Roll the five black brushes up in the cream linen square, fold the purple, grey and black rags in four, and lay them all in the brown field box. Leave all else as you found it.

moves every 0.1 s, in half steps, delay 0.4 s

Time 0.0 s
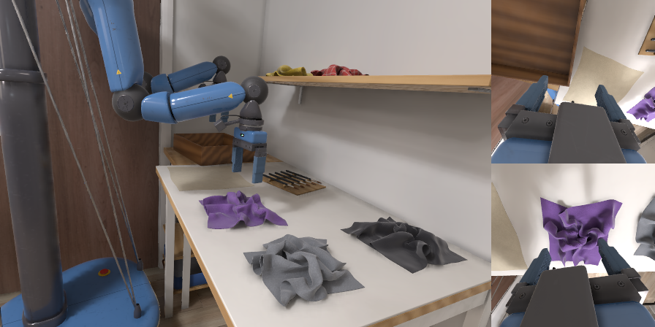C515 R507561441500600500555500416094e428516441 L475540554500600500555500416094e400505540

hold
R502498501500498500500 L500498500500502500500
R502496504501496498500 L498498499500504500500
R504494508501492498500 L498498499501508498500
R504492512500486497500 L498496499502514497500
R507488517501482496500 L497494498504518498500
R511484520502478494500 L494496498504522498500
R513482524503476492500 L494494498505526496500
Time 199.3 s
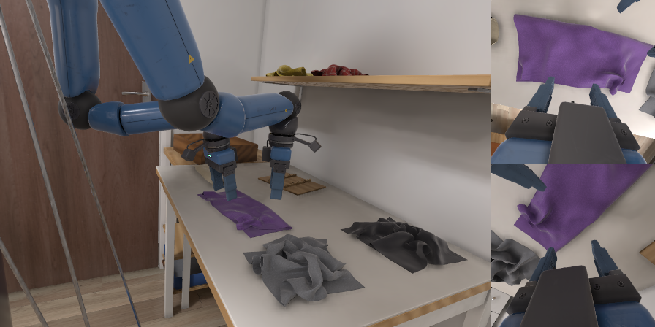C515 R527569434500600500503500600070e479508369 L493573436520597512551500414071e401522428

R494510515500480500500 L503506499
R495508513500482500500 L503506499
R494508512500484500500 L504506497
R492510512500486500500 L503506499
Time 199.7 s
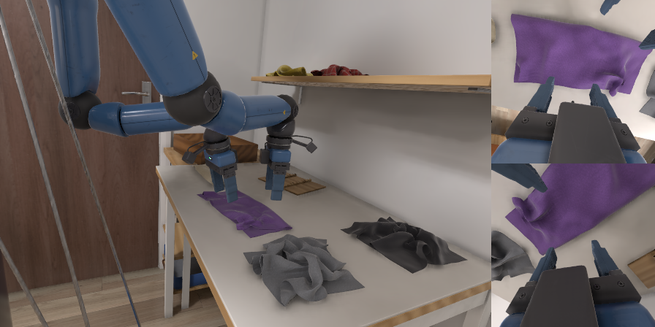C515 R526571437500600500486500599070e479506372 L494574435521597512551500414071e402522428

R492510512500486500500 L503506499500498500500
R492510512500488500500 L503506499
R491512513500488500500 L503508499
R491514513500488500500 L503510499499500502500
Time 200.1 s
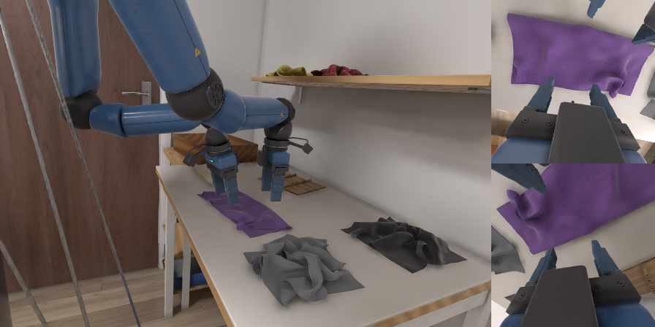C515 R525573440500600500474500597070e480505375 L494576435521597512551500414071e402522428

R491514513500488500500 L504510500
R491514513500488500500 L504512500
R492514512502488501500 L503512499499500502500
R492514512502490501500 L503512499
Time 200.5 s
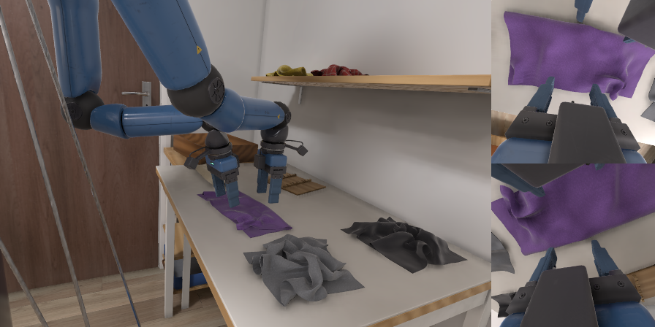C515 R523576443500600499463500593070e480503377 L495578435520597512552500414071e403522428

R493514510500492500500 L503510499499500502500
R494510508500492500500 L503508499
R494508508501494498500 L502506501
R495506504501496498500 L502504501
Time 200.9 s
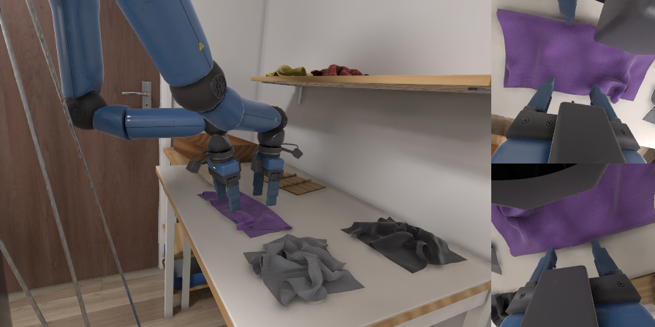C515 R521580446499600500455500589070e480501380 L496580435519598511552500414071e405522428

R496504503500498500500
L500502500499500502500
hold
hold
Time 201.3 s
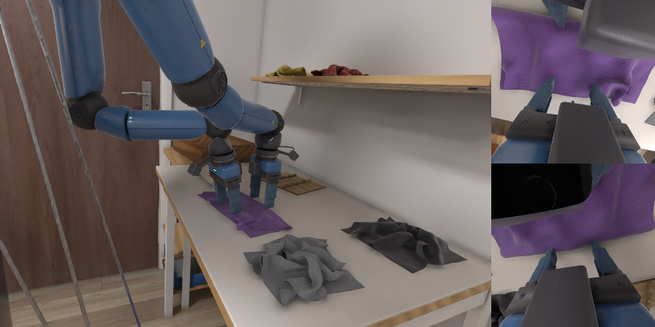C515 R519582448500600500451500587070e480500382 L496582435518598511552500415071e406522428

hold
hold
hold
R502500496 L499498497
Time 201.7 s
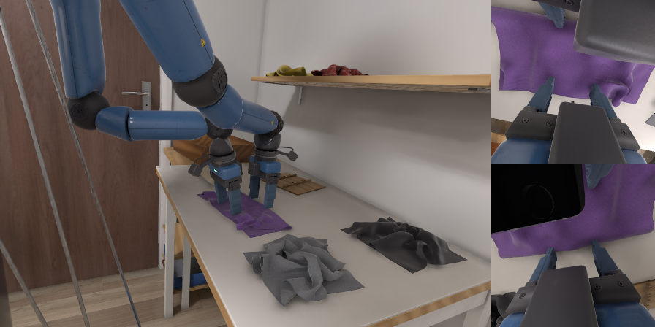C515 R519582448500600500450500587070e480499383 L496583435517598511552500414071e406522428

hold
L501500498
hold
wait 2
R498506499 L500504500
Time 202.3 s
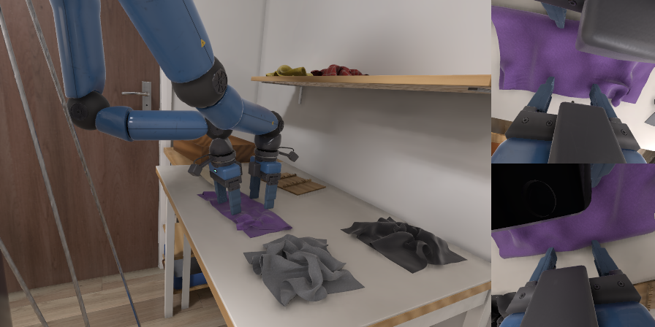C515 R519582448500600500450500587070e480499382 L496583435517598511552500415071e406522428

R496512498 L500510500
R496512498 L502510501
R498508499 L502508501
L500508500
R500502500 L500510500
R500504500
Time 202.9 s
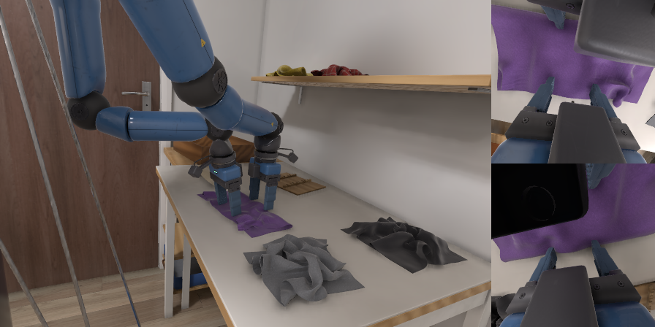C515 R519584447500600500450500587070e480499382 L497584435517598511552500414071e406522428

R502504501
R502504501 L499508502
hold
hold
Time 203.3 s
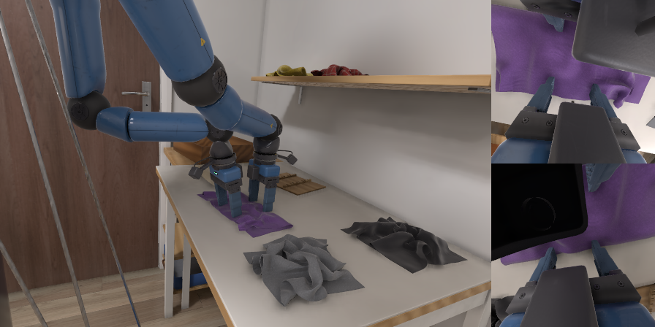C515 R519585447500600500450500587070e480499383 L497584435518598511552500415071e407522428

R502506501500500500492 L500508500500500500491
hold
L499510502
hold
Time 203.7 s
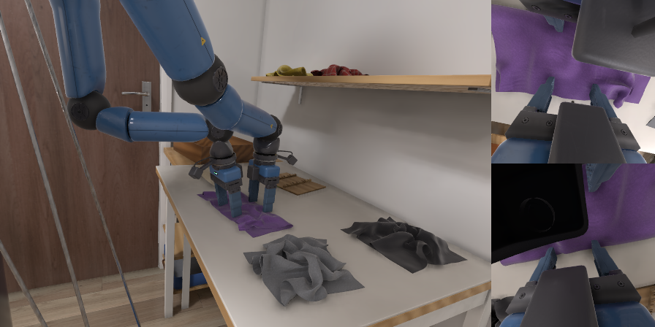C515 R519585447500600500450500587070e481499383 L497584435518598511552500414071e407522428

hold
hold
R500506500500500500493 L500508500500500500493
hold
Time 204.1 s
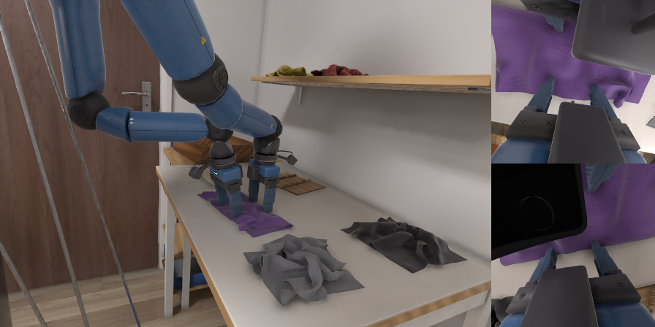C515 R519585447500600500450500587068e481498383 L497584435518598511552500414063e407522428

L499510502
hold
R500506500500500500493 L497510501500500500493
hold
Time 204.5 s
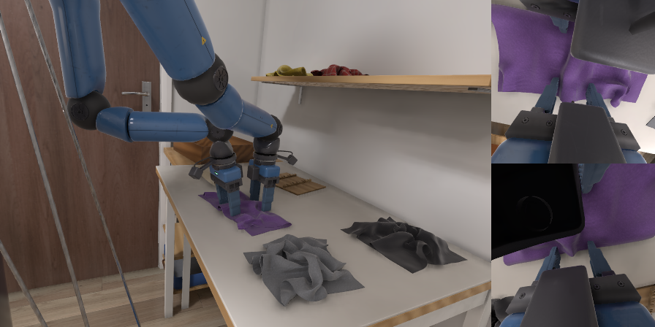C515 R519585447500600500450500587055e481498383 L497584435518598511552500415055e407522428

hold
hold
R501506498500500500493 L499510502499502502493
hold
hold
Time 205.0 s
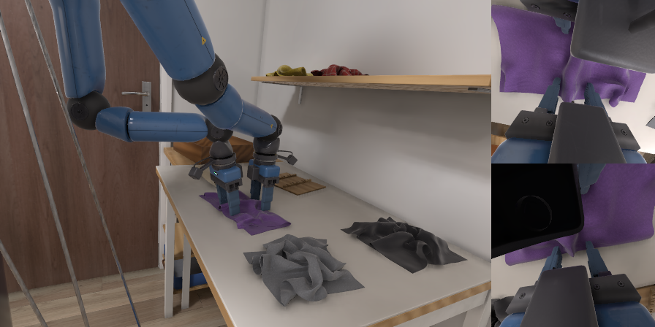C515 R519585447500600500450500587048e481498383 L497584435518598511552500415049e407522428

hold
R500506500500500500492 L497510501500498500492
R500508500
hold
R501506498
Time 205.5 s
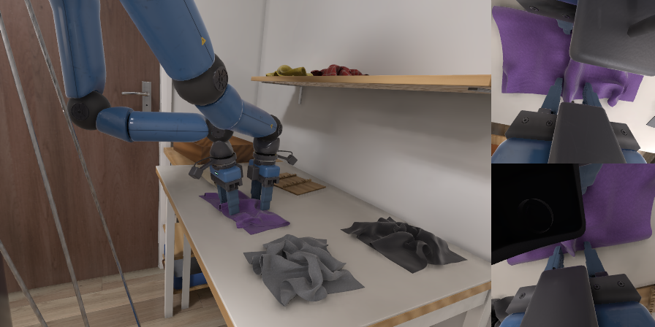C515 R519585447500600500450500587041e481498383 L497584435518598510551500414042e407522428

R501506498500500500493 L498510499499502502493
hold
R500508500500500500493 L497510501500500500492
hold
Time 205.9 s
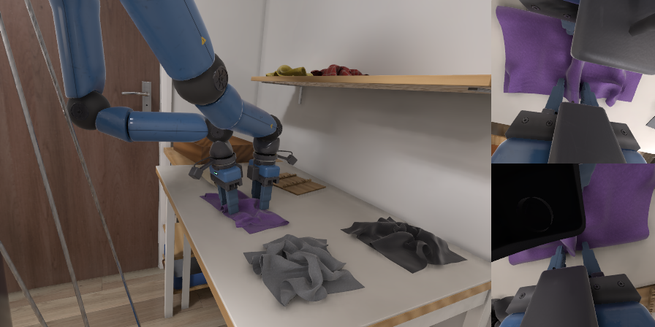C515 R519585447500600500450500587034e481498383 L497584435518598511552500415034e407522428

R501506498500500500492 L497510501500500500492
hold
R501506498500500500494 L499510502499500502492
hold
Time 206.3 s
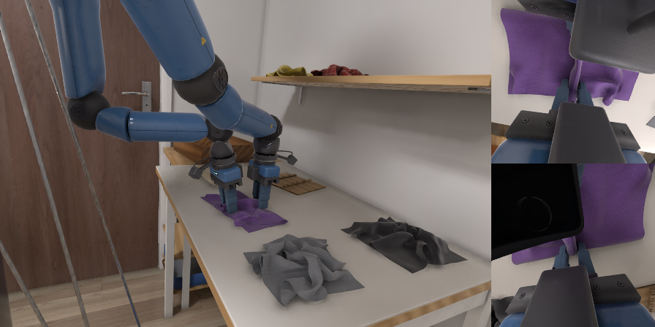C515 R519585448500600500450500587021e481498383 L497584435519598511551500414021e407522428

R501508498
hold
hold
hold
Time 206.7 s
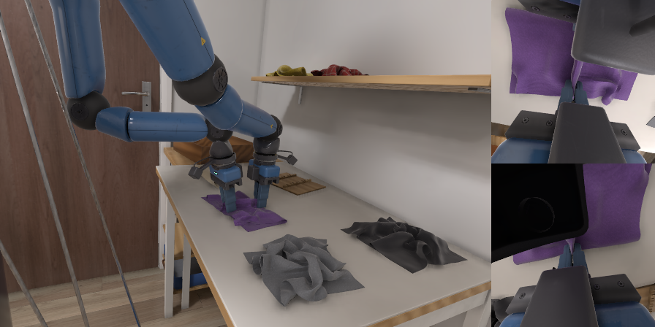C515 R519585447500600500450500587007e481499383 L497584435518598510551500414008e407522428

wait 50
R501506498 L498508499
R501502498 L498504499503500499500
R502498501498500499495 L498498499
R502490501 L498492499502500496500
R502484501 L498486499501500494500
R501480498 L496482498501500494500
R501478498 L496480498503500495500
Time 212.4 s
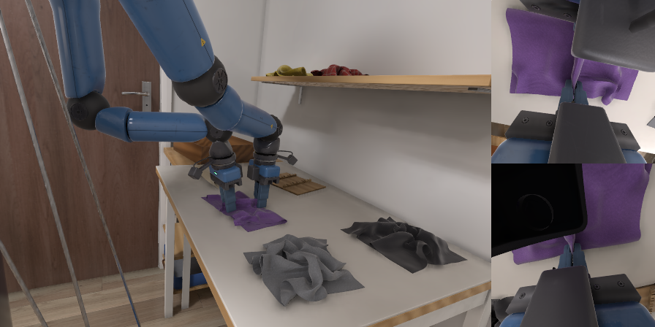C515 R519585447500600500450500587007e480499383 L497584435519598511551500414007e406522428

R502480501 L498478499
R502478501 L501476503501500498500
R502474501 L501474503501502498500
R502470501500502500500 L501472503500504500500
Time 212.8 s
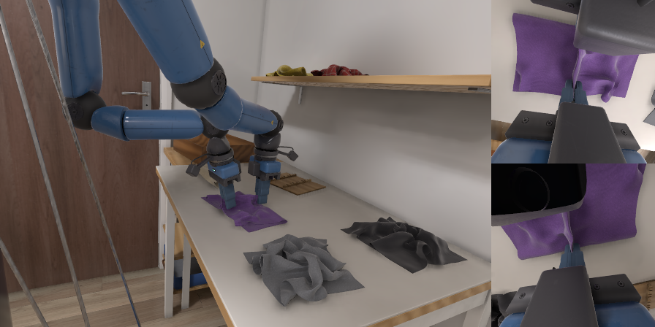C515 R519581447500600500450500587003e480500382 L497581435523597513551499414006e404522428

R502468501500504500500 L501466503500506500500
R503466499500506500500 L500464504500506500500
R503464499500506500500 L500466504500504500500
R502468501500504500500 L501468503500504500500
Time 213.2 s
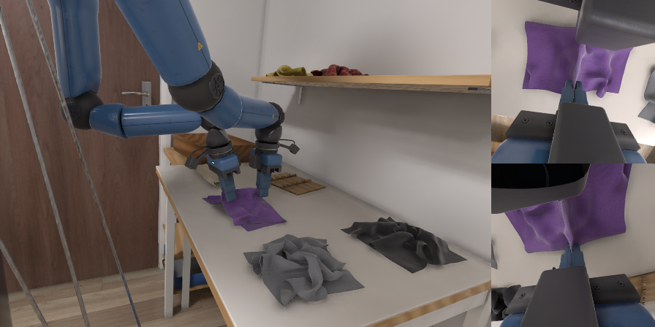C515 R519576448500600500450500587003e479501380 L497575435524596513550499413006e402522428

R502474501500504500500 L501472503
R502480501500504500500 L501480503500502500500
R502486501 L501486503
hold
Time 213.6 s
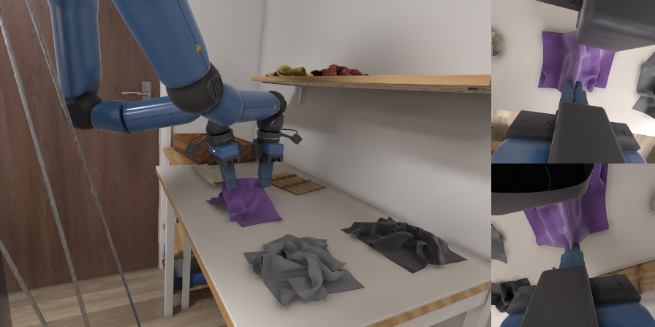C515 R520568448500600500454500589003e479502379 L497568436525596512547499412006e403522428

R500498500
hold
hold
hold
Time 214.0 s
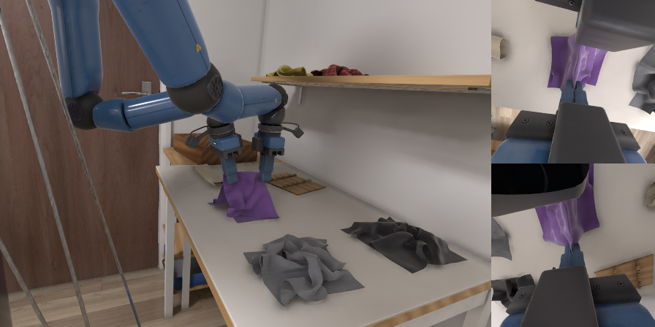C515 R520565448500600500456500590003e479502379 L497564437525596512545499411006e404522428

hold
R500494500500502500500 L499494502500502500500
R502486501500506500500 L500486504500504500500
R504478502500508500500 L501476507500508500500
R506470501500510500500 L503470511500510500500
R508466502500514500500 L504466513500514500500
R510466503500516500500 L504464513500516500500
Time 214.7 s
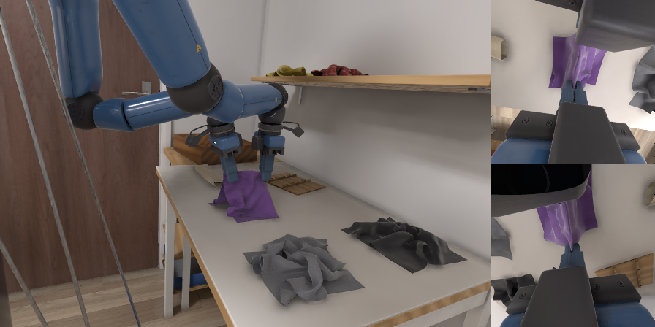C515 R520564448500600500456500590003e479502379 L497563437525596512545499411006e404522428

R507470504499516502500 L503470515500514500500
R507476504502516501500 L505476516500514500500
R507480504502516501500 L505480516500516500500
R508486502500516500500 L504484518502518501500
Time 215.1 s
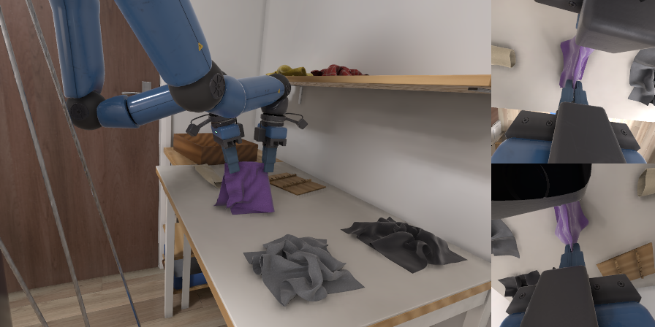C515 R522557448500600500465500594003e480501380 L498556439526596509536499407006e405522428

R507488504501520498500 L506488519503520499500
R507488504501522498500 L507490522501520498500
R507488504500522500500 L506490523501522498500
R507488504500522500500 L506490523500522500500
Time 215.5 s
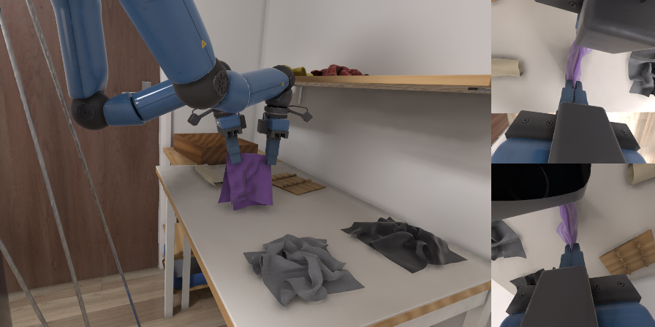C515 R523552449500600501477499597003e481500381 L499551443527596506525499403006e408522429

R507490504501524498500 L508490524500524500500
R507490504501526498500 L509492527503526499500
R507492504501526498500 L509492527503526499500
R507492504501526498500 L507492526501526498500
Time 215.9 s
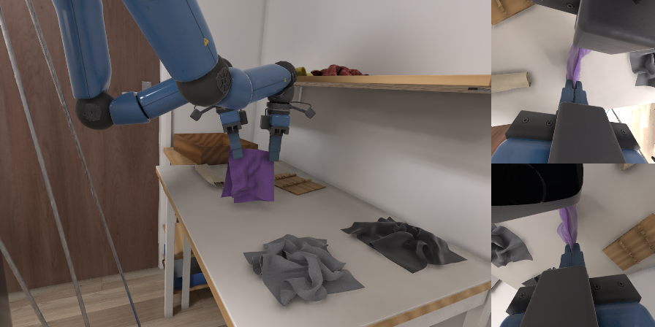C515 R525550450500600501491499600003e482499382 L500549447529596503511500401006e411522430

R507492504501526498500 L509494527501524498500
R507494504501524498500 L509496527501524498500
R507496504500524500500 L510496525501524498500
R505498503502524501500 L510496525503524499500
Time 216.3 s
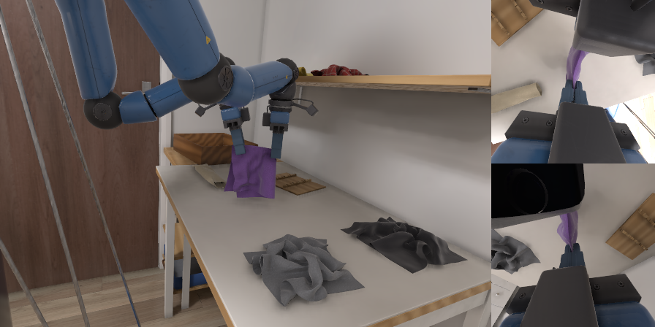C515 R527548451502600502512498599003e483498383 L502547454529596497489501401006e414522431

R504498505503524499500 L510496525503524499500
R504498505502524496500 L511496523503524499500
R504496506502524496500 L510498525503524499500
R503498508503524499500 L511498526503524499500
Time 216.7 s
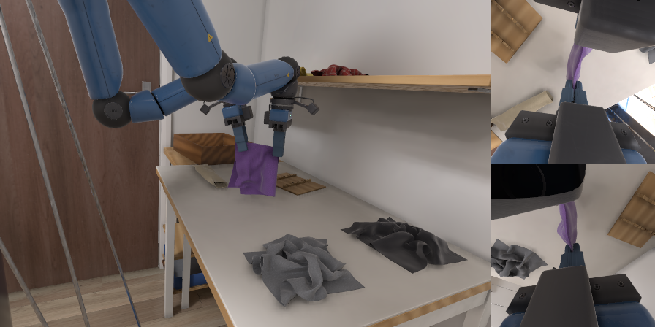C515 R528546452503600502531498595003e484497384 L504546460529595492471501404006e418521434

R501498507503524499500 L513498527503522499500
R501498507504524497500 L515498528504522497500
R502498510504524497500 L515498528504524497500
R499498511503524499500 L513498527503524499500
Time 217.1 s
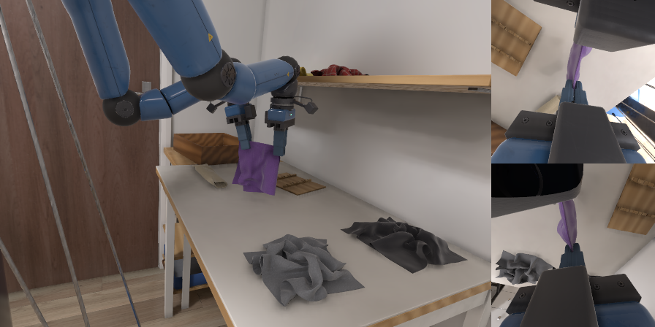C515 R529546453505600503548495588003e484496384 L506546465528595489454503412006e423520438

R499498511503522499500 L512496524503522499500
R499500511503522499500 L512498524503522499500
R497500510503522499500 L512498524504522497500
R497498510502522496500 L511498523502522496500
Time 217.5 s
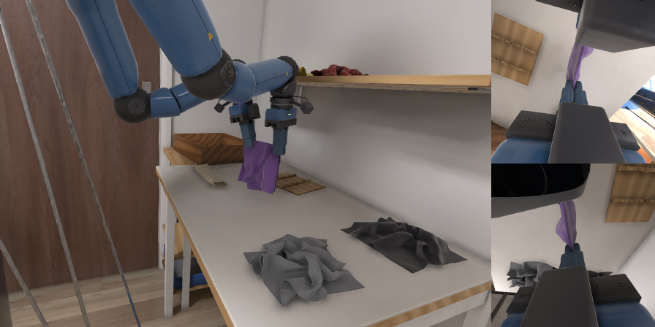C515 R530546455507600504563492577003e483496385 L510546471527595486438506421006e428518442

R497498510502520496500 L508498520501520498500
R495498509503520499500 L508500520503520499500
R494500508504520497500 L508500520505520498500
R493500510505520496500 L508500520505518494500
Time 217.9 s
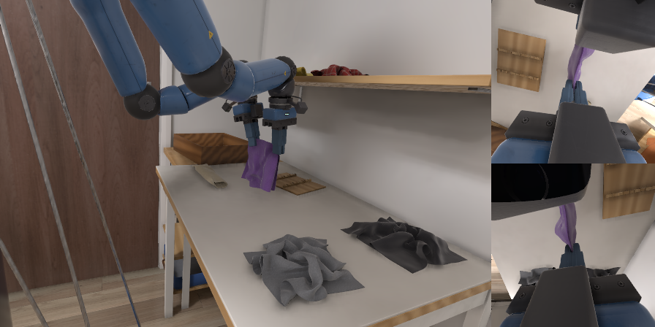C515 R529546457508600505575491565003e483495386 L513545477526595483426508433006e433516446

R493502510505518494500 L506500519505518494500
R493504510505516494500 L504500518505518494500
R494504508505514496500 L503500515505512496500
R495502506504510497500 L503500511504508497500
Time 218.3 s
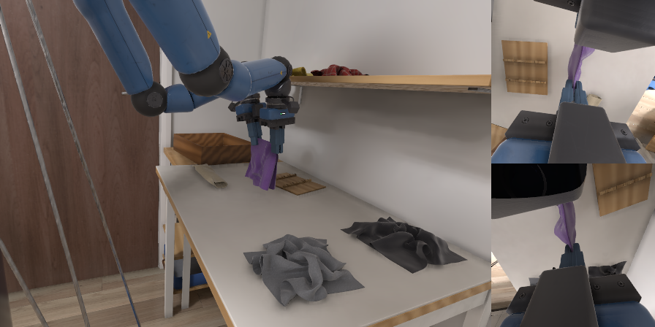C515 R528546459511599505584488553003e482494387 L514545481524595481417511446006e436513450

hold
L500500500
hold
hold
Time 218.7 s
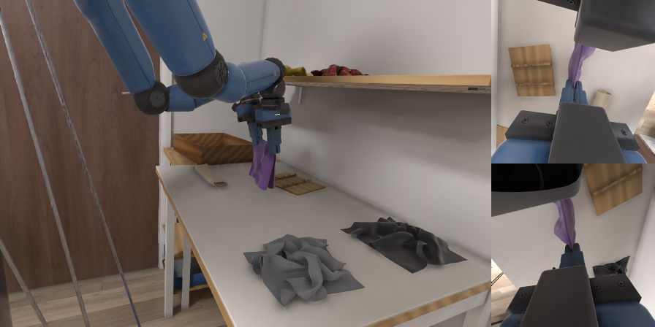C515 R527546462516598508589482542003e480496387 L515546485526595482412516456006e437513451

hold
hold
hold
hold
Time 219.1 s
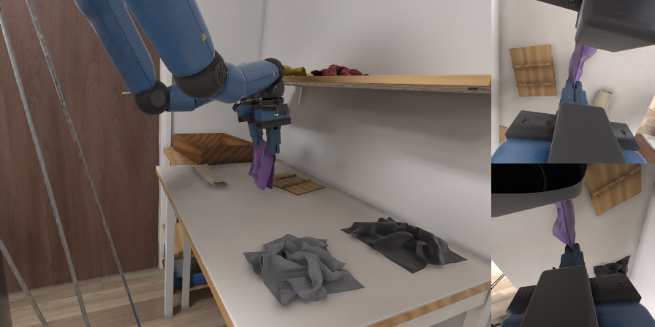C515 R527547462516598508589482541003e480496387 L516546485526595482411516457006e437512452

hold
hold
hold
R499504497502500496500 L499504497502502496500
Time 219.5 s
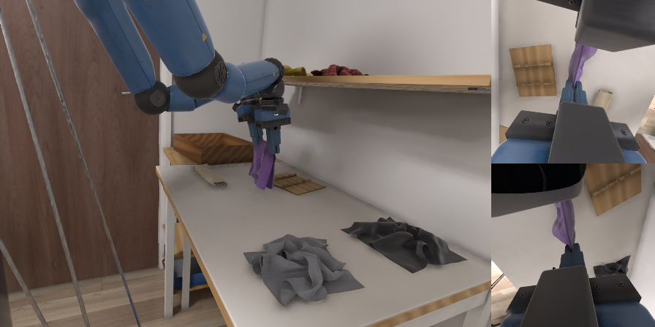C515 R527547462516598508589482541003e480496387 L516546485526595482411516457006e437512452

R496510495503500495500 L496508495503502495500
R493514492503502490500 L493514492505500491500
R490518488505502487500 L490518488505500487500
R487520486507500486500 L488520485506500485500
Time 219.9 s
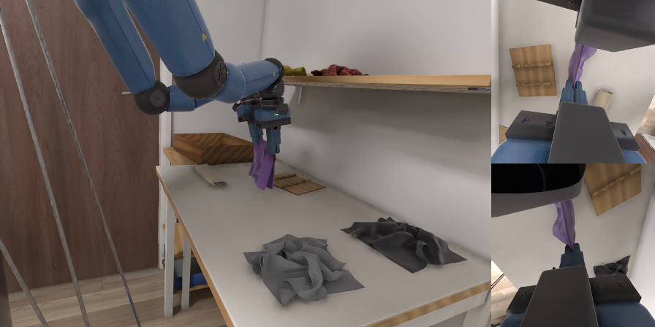C515 R527547462516598508589482541003e480496387 L516546485526595482411516457006e437512452

R485520486506500488500 L485518486507500486500
R487516486504500488500 L484514487505500489500
R484510487503500490500 L484510487504500493500
R481508488504500493500 L481508488503500495500
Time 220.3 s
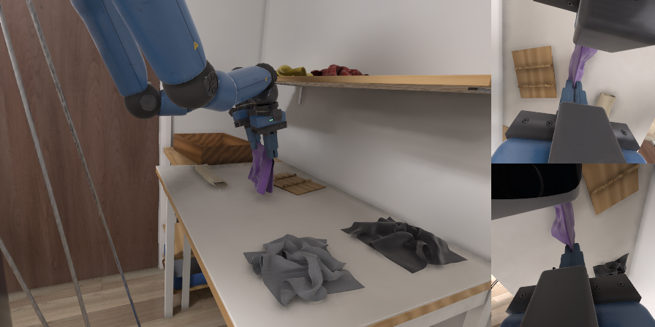C515 R525550460524596511588473540003e476501383 L514549483534593485413525458006e432515448

R480506487503500495500 L480508487503500495500
R478504486502500496500 L478504486501500494500
R476504485502500496500 L476504485501500494500
R477506484502500496500 L476504485502500496500
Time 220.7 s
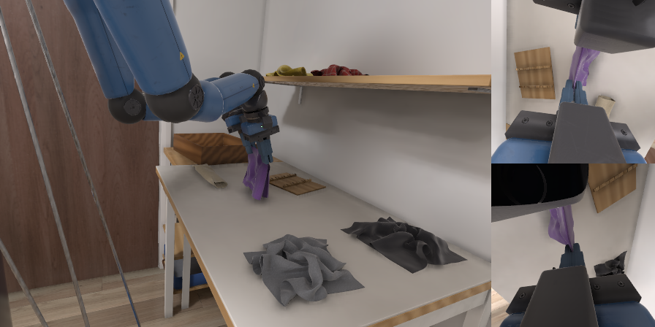C515 R522553457532594514585465539003e471507377 L510553480541591488415533459006e424519443

R477506484502500496500 L477506484
R478506486 L479506485501500498500
R478508486499500497500 L478508486
R478510486 L477510488501502498500
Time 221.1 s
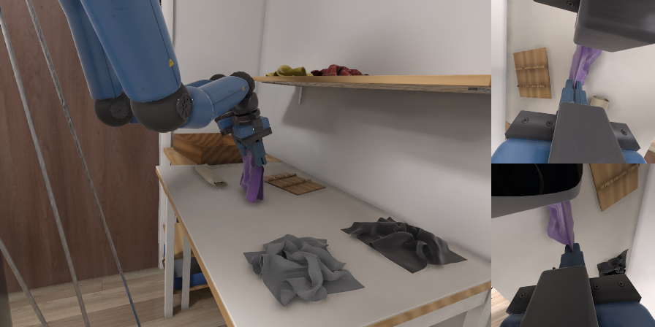C515 R517554454534593516584462539003e467510372 L506554477544589489416537460006e417521438

R477512488501500498500 L479512489
R479514489 L478514486501500498500
R479514489 L479514489
R480514487 L479516489
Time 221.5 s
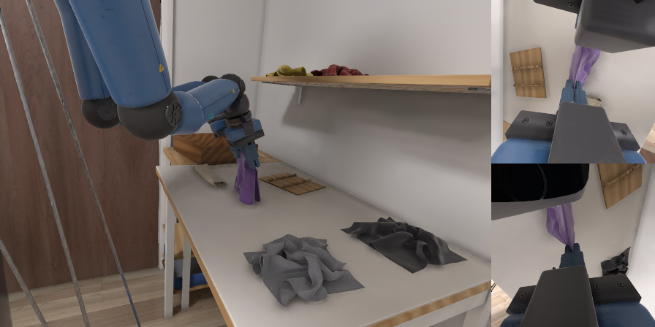C515 R512556451537592516583460539003e463513367 L501555474545589490417538460006e412522434

R479516489501500498500 L479516489
R479518489 L479516489
R480518490 L478518491
R480518490 L480518492
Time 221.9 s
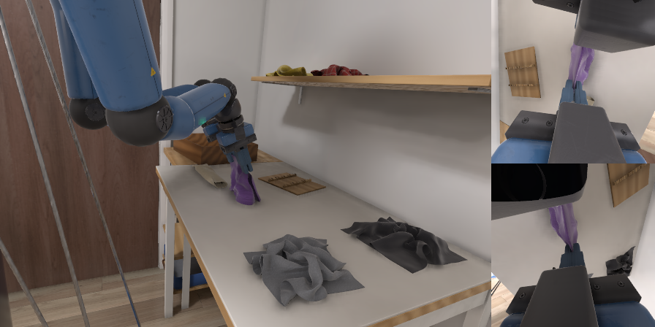C515 R507559448537591517583459538003e460515364 L496559471546588491417539461006e407522430

R478522491 L480520490
R480522492 L480522490
R480522490 L480524490
R480524490 L480524490
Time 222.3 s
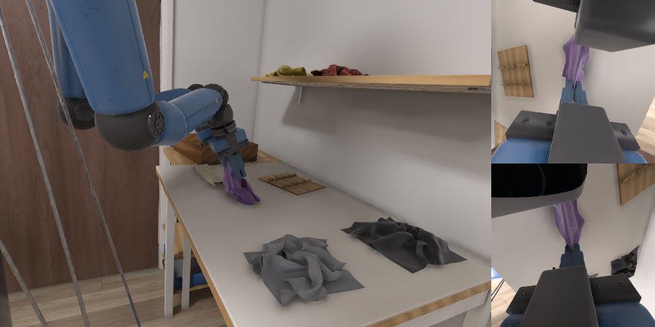C515 R502563446538591517583459538003e458517360 L491563469546588490417539460006e402522427

R482524491 L480522492
R484522492 L481522493
R484520492 L486522493
R484522492 L486522493
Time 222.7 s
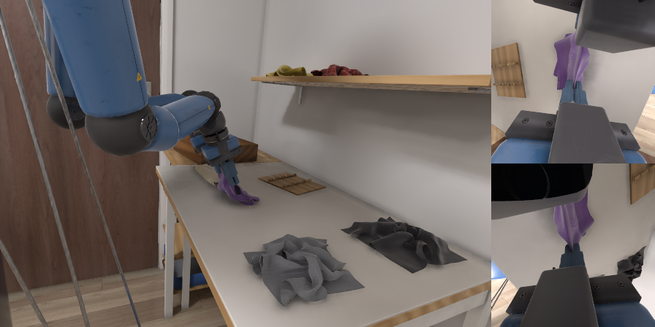C515 R498568444538591517583459538003e456518357 L487568467546588490417539461006e398522423

R485522494 L483522494
R485522494 L483522494
R486524493 L486522493
R488522494 L488520494
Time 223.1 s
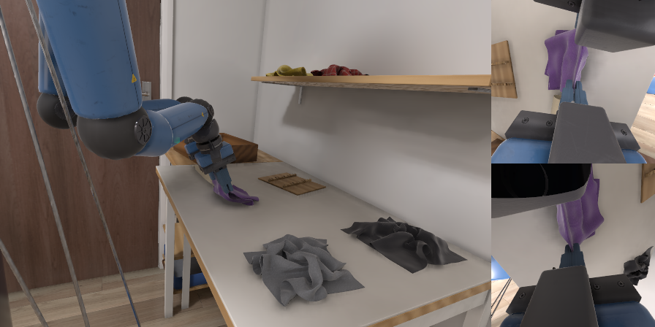C515 R494573442538591517583459538003e455519354 L483573465546588490417539461006e394522421

R489518495 L489518495
R491512495 L493514496
R495508497 L495508497
L496504498
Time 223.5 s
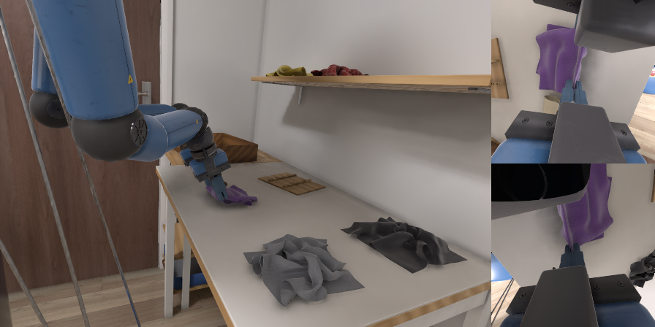C515 R491579441538591517583459538003e454519353 L480578464546588490417539461006e392521418

hold
hold
hold
R496498498 L496498498501500498500
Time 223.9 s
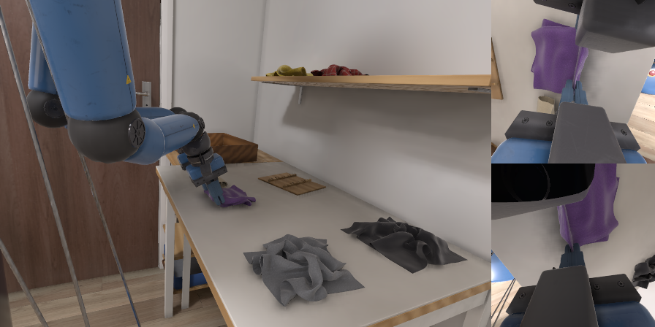C515 R489581440538591517583459539003e453520352 L478580463546588490417539461006e391521417

R495498497499500502500 L491498495502500496500
R491500495498500504500 L485498494503500495500
R489500495498500504500 L481498493504500493500
R489500495498500504500 L484500492504500493500
R491500495499500502513 L488500494503500495510
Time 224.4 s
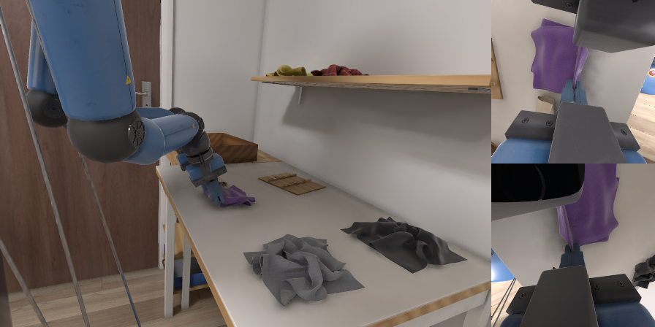C515 R489581440538591517583459538003e453520352 L478580463547588491417540461006e390521417

R493500496 L493500496502500496500
L495500497502500496500
R498498499 L496498498
R498496499 L498496499
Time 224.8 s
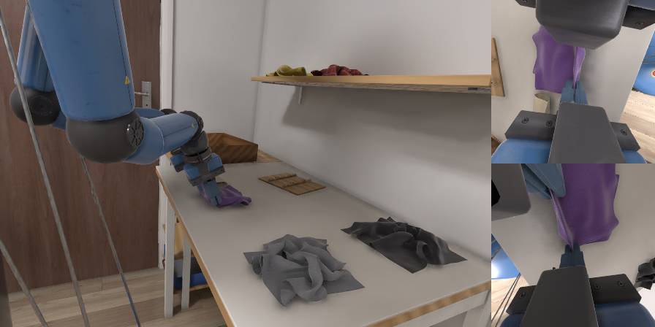C515 R487581439535592516584462539003e453520351 L474580461551586493419545462006e386519412

R498496499 L498496499
R498496499499500502516 L496496498501500498516
R498496499 L496496498
R498496499 L496496498
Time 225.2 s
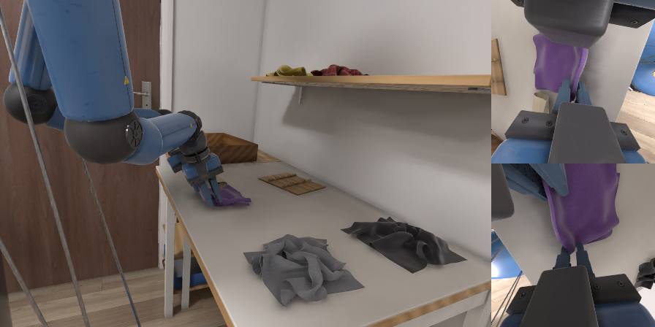C515 R486581438535592516584462539016e453520351 L473580461553585494420547462016e385519410

R496496498 L496496498
R496494498 L498496499
R498494499499500502500 L498494499
R498494499498500504508 L496492498500500500508
